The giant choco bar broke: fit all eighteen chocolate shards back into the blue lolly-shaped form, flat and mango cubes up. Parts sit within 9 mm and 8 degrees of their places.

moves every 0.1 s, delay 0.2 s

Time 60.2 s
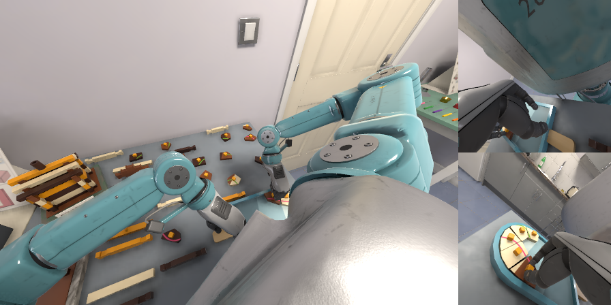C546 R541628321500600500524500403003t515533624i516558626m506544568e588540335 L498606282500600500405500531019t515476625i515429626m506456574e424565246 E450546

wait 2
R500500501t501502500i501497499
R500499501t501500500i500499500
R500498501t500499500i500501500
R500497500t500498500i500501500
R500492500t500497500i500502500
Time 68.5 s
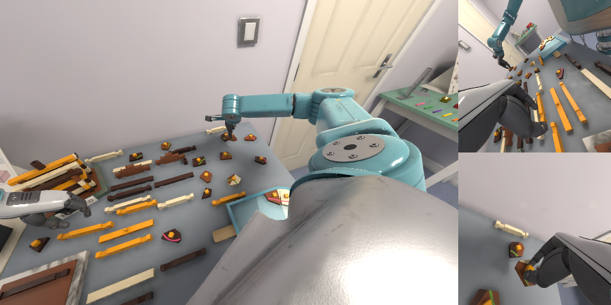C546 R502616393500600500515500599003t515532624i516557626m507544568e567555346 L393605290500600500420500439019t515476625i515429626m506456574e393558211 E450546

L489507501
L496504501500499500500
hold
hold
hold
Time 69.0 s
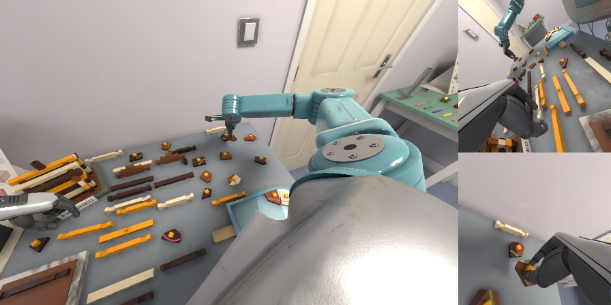C546 R502616393500600500515500599003t515532624i516557626m507544568e567555346 L387608290500600500424500435019t515476625i515429626m506456574e393557212 E450546

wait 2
B500501496
B499503489
B499505481
B499507473
B499509466
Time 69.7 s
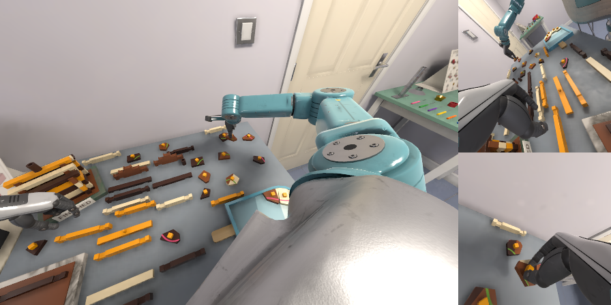C546 R502616393500600500515500599003t515532624i516557626m507544568e567555346 L387608290500600500424500435019t515476625i515429626m506456574e393557212 E450546

B498511459
B498512452
B498514446
B498516440
B498517435
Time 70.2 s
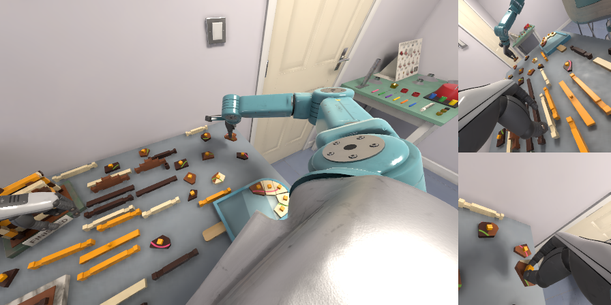C546 R502616393500600500515500599003t515532624i516557626m507544568e567555346 L387608290500600500424500435019t515476625i515429626m506456574e393557212 E450546

L500500499 B498518431
B498519427
B498520424
B498521422
B498521420
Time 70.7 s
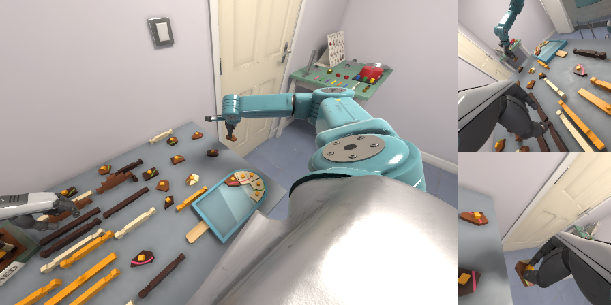C546 R502616393500600500515500599003t515532624i516557626m507544568e567555345 L387608290500600500424500435019t515476625i515429626m506456574e393557212 E450546

B498521419
B498521419
B497521419
B497521421
B498520423
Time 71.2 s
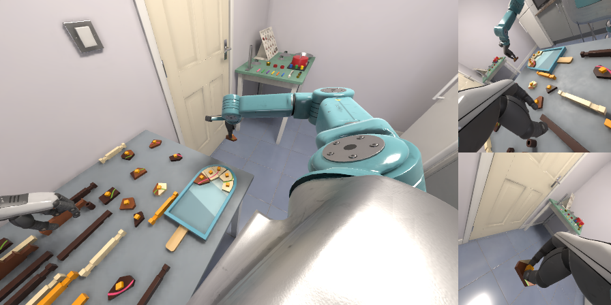C546 R502616393500600500515500599003t515532624i516557626m507544568e567555345 L387608290500600500424500435019t515476625i515429626m506456574e393557212 E450546

B498519426
B498518429
B498517434
B498516439
B498515444
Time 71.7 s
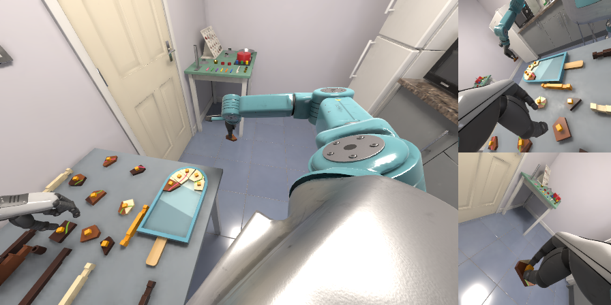C546 R502616393500600500515500599003t515532624i516557626m507544568e567555346 L387608290500600500424500435019t515476625i515429626m506456574e393557212 E450546

B498513450
B498511457
B499510464
B499508471
B499506478
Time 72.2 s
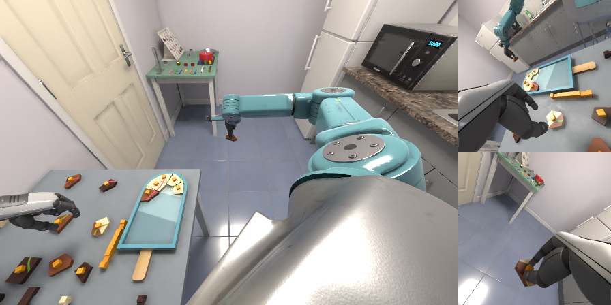C546 R502616393500600500515500599003t515532624i516557626m507544568e567555346 L387608290500600500424500435019t515476625i515429626m506456574e393557212 E450546

B499503486
B500501494
hold
hold
hold
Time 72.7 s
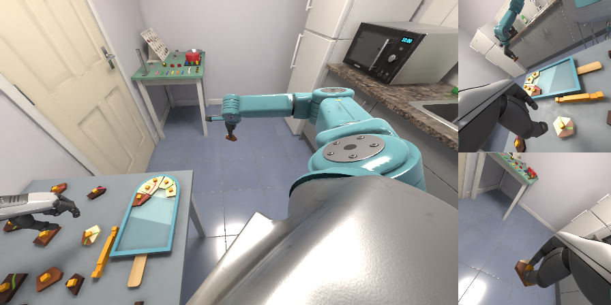C546 R502616393500600500515500599003t515532624i516557626m507544568e567555345 L387608290500600500424500435019t515476625i515429626m506456574e393557212 E450546

hold
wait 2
E504500
E520500
E547500
E579500
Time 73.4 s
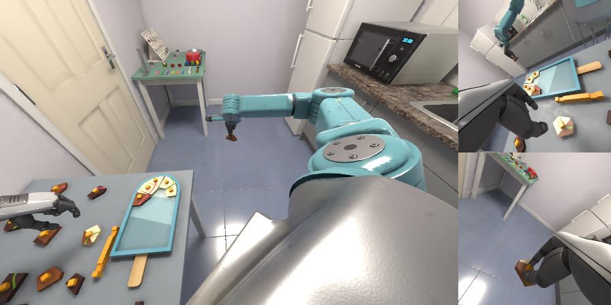C546 R503616393500600500516500599003t515532624i516557626m507544568e568555345 L388608291500600500423500436019t515476625i515429626m506456574e393558213 E451546

E609500
E633500
E649500
E655500
E652500
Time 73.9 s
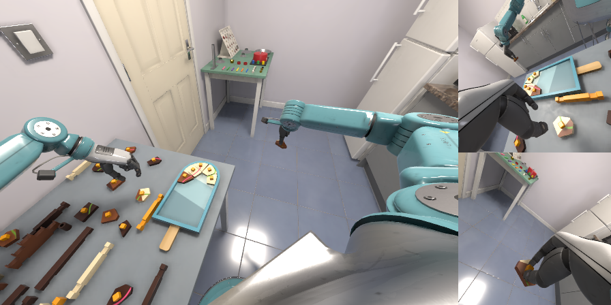C546 R583616370500600500563500578003t515532624i516557626m507544568e615555296 L432608339500600500402500482019t515476625i515429626m506456574e398558268 E480546

E639500
E617500
E588500
E554500
hold
